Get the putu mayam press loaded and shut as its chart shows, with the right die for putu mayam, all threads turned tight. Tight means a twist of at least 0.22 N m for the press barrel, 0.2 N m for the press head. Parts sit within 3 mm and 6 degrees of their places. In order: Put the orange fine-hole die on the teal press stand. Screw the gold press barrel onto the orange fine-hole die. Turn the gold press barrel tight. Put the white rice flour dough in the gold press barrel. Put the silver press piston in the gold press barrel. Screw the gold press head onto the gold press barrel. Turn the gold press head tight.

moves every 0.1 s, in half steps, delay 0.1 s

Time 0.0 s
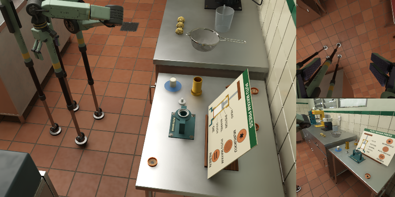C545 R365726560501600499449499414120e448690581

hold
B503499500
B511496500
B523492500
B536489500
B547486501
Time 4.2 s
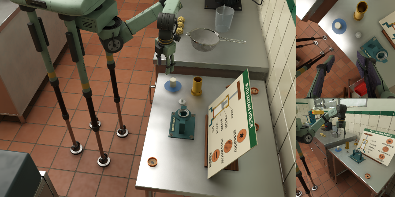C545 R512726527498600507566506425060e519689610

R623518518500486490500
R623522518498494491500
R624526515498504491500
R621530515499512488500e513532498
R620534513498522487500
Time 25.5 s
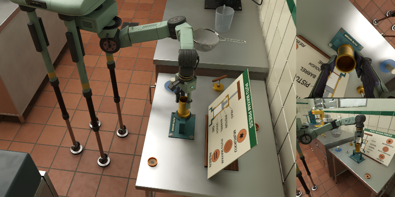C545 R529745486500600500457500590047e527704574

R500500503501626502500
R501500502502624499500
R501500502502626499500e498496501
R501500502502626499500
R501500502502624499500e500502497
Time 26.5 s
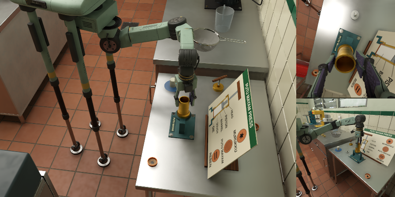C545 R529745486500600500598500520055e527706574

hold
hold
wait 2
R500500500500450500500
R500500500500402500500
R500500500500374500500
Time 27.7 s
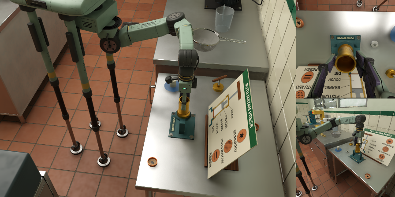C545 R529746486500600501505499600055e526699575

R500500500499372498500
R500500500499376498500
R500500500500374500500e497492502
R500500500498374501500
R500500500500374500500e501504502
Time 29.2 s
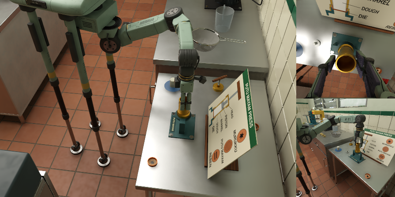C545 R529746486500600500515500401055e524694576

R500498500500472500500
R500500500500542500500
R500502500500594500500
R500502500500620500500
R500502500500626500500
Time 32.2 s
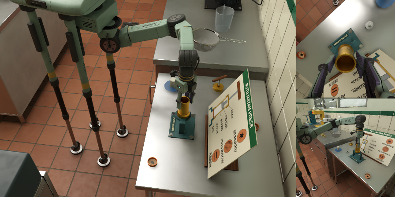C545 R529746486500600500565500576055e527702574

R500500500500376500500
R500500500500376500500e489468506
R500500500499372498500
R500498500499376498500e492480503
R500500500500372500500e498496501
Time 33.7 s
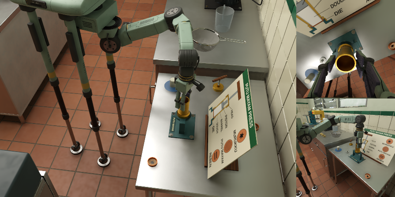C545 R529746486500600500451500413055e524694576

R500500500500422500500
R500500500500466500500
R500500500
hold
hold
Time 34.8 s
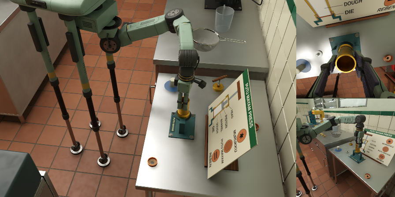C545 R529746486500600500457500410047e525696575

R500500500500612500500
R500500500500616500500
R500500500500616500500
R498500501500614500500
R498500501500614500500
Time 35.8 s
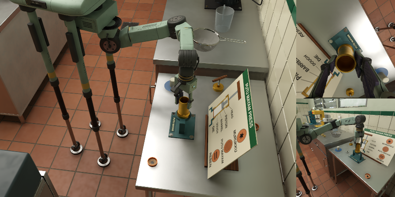C545 R529746486501600500437500578047e527704574

R501500502500588500500
R501500502502562499500e497488500
R501500502502548499500
R501500502500546500500
R501500502501546502500
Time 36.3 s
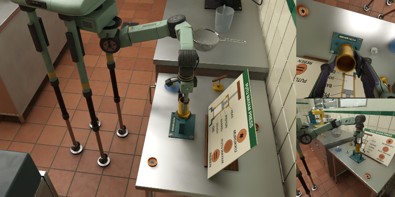C545 R529746486501600500497500600047e527703574

R501500502500546500500
R501500502502546499500
R501500502502544499500
R501500502500536500500
R501500502500524500500e498490504
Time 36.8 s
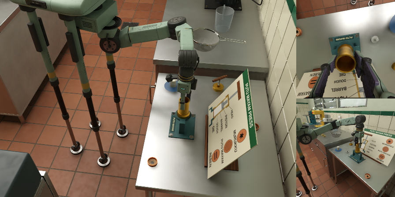C545 R529746486500600500535500594047e527705574

R501500502500518500500e495480504
R500500500500500500500e500502500
hold
hold
hold
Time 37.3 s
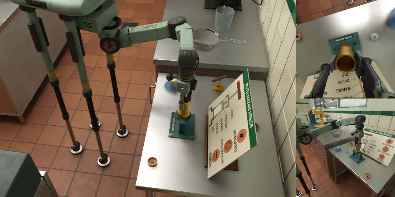C545 R529746486500600500541500591047e527705574

hold
R500500500500510500500
R500500500500524500500
R500500500500530500500e498490504
R500500500500528500500e495478504
R500500500500518500500
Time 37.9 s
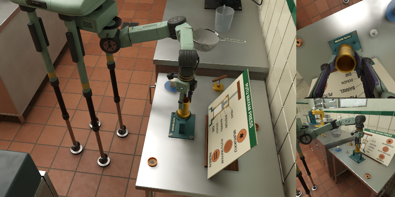C545 R529746486500600500553500585047e527705574

hold
hold
R498500501500510500500
R498500501500520500500
R498500501500526500500
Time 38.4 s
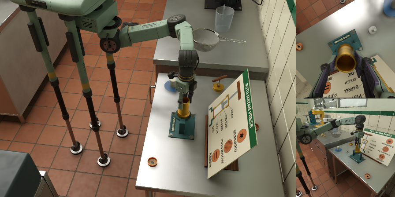C545 R529746486500600500561500580047e527703574

R498500501501526502500
R498500501501524502500
R500500500500520500500
R500500500500512500500
hold
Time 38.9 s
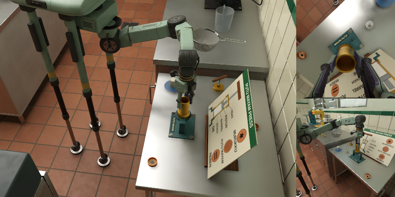C545 R529746486500600500574500567047e527704574

R500500500
hold
R500500500500502500515
hold
hold
hold
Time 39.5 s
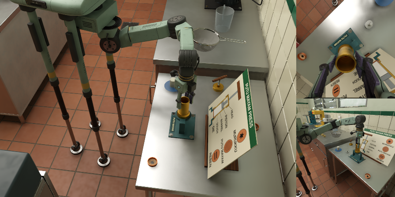C545 R529746486500600500575500566055e527704574

hold
hold
R500496500
R500476500
R500452503500498500500
R496434511498492501500
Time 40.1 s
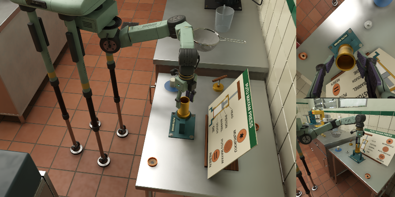C545 R529743486500600500575500566062e527703574

R492434526497480502491
R485464556492456506500
R476498588490430510500e503496618
R472522606488418514500e497504642
R473528610488412517500e487514650
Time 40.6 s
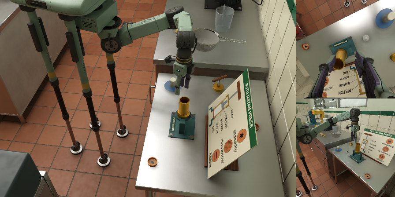C545 R525734499496600493546508588053e526698586

R477532607489414518500e478522644
R479534606491414522500e465522644
R484534602490414523500
R487534600491414524500
R495536596491416524500
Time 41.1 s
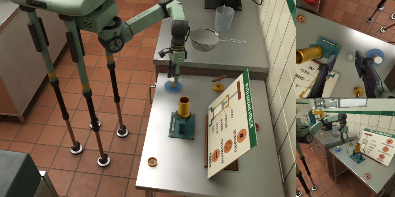C545 R520742526492597478471519594053e518702624

R497538597492416526500
R504540595492416529500
R507540592492416529500
R512544586490420527500
R513550578492424526500e404528575
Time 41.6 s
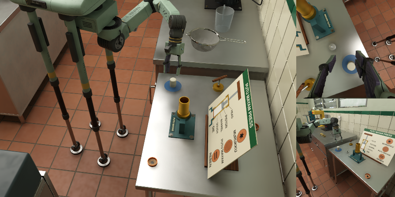C545 R520752550492593463412511546053e498711654

R511550552493448520500e432524549
R505546524497472512500e468518521
R502528506
hold
hold
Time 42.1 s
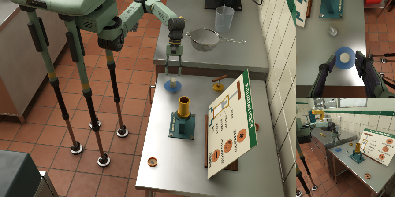C545 R522762559494590456401500514053e483717665

R500514497500500500497
R502530493
R501540492
R500538493
R500534493
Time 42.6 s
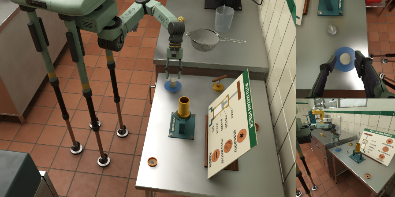C545 R522768558493590456401500515050e484719665

R498526494502500499481
R500516497
hold
hold
R500500500
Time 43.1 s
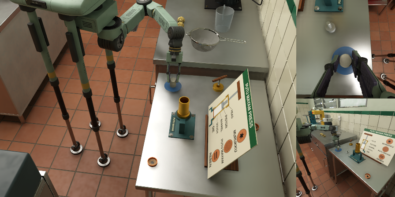C545 R522773557494590457401500515033e485721664

hold
hold
R499476498
R501448494500498500500
R506426478502492499500
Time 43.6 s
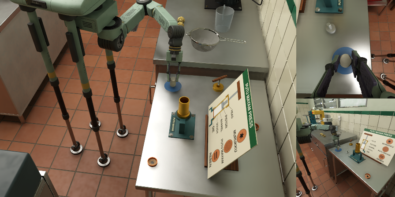C545 R522770557494590457401500514032e485720664

R513420460502486499500
R519416438503478498500
R522418423505472496500
R522422413504470495500
R522422409501470494500e550426423
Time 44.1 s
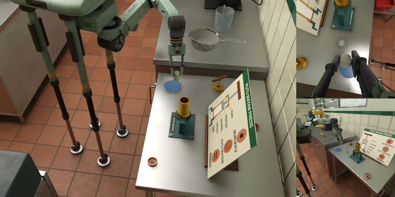C545 R526749543503592460400502497031e494704655

R520428410499470496500e562466419
R518432407498468497500e572494413
R516436398498466497500e581506397
R511444394498466497500e569496388
R505454394497466500500e560496383
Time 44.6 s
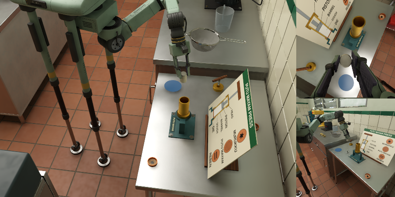C545 R531731518517591463405505470031e511694632

R501460387496464501500e555502374
R495474386494466502500e541498374
R489488391492468503500e531506382
R489504418494476502500e520510413
R492516446496484501500
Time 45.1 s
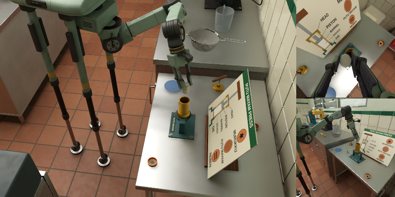C545 R530724490525590465418501443031e523694601

R498514477
R498506491497498500500
hold
hold
R500502503
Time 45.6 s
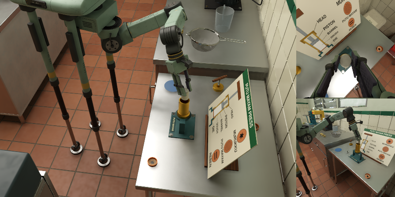C545 R529727486527590465421500439031e524695594

R500508503
R501514502
R500520500
R498524501
R498528501
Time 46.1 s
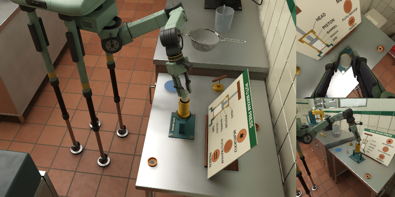C545 R529730486527590465421500439031e525696594

R501530502
R500530500
R500520500
hold
R500500500
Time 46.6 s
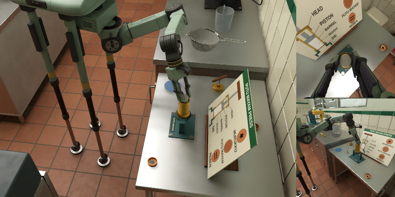C545 R529736486527590465421500439031e526699595

hold
R500500500500498500510
hold
hold
hold
R500496500
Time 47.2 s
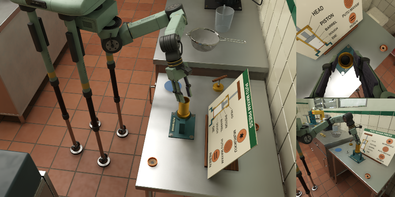C545 R529736486527590465421500438041e526699595

R498476507
R496456518501496502500
R497452550502482503500
R499466578502468503494
R499504596502458503500
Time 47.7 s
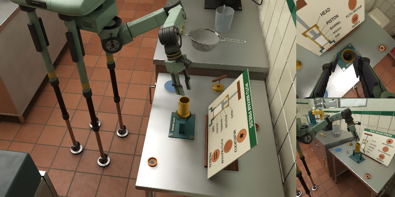C545 R529729493529590468426499432041e524695598

R498544594504452502500e485498564
R500576587504450502500
R501588574503452500500
R501594564502456499500
R499598558500458497500
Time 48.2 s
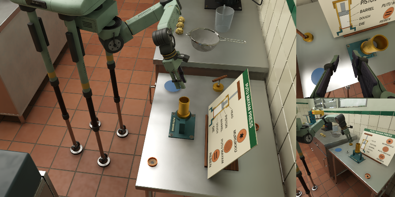C545 R528743515538591483460500408035e520694613

R500596550500464497500
R502592539499470498500
R505574524499480498500
R507556512
R502528503500496500500
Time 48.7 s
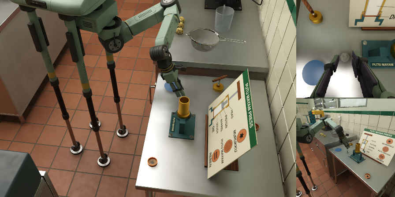C545 R529765525543590493485500401035e520699617

hold
hold
hold
R507520500500500500497
R513542500
R513550500
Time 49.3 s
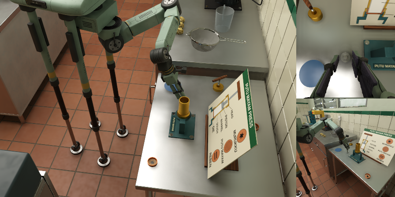C545 R530769525543590494486500401035e521701616

R509540498500500500476
R504524499
R502512499
hold
R500500500
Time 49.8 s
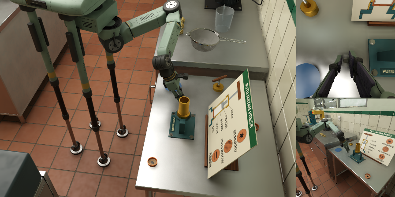C545 R532777524543590494486500401014e523705615

hold
R500500500500500500494
R500496500
R500474500500502500500
R499446498
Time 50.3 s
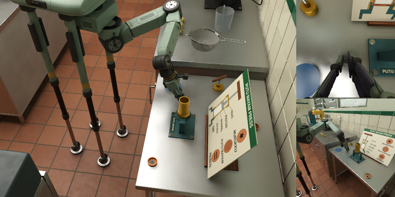C545 R532777524543590494486500401013e523705615

R497420490500508500500
R496404478501518502500
R493394468502528503500
R493390458502534503500
R492388446500540503500e500482480
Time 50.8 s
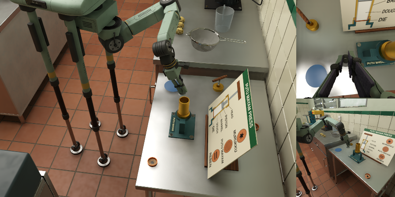C545 R531754520540591488471500404013e520697616

R492396439498542501500e518516464
R493402428498544501500e523518448
R495416416499544498500e518502434
R497440402498542497500e515494424
R498468394496538495500
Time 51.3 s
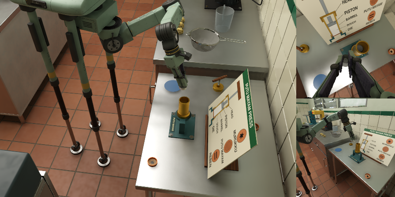C545 R529729502532591474438500422013e523696606

R500498413496528495500
R501518444498516497500
R501516474499508498500
R501508492
hold
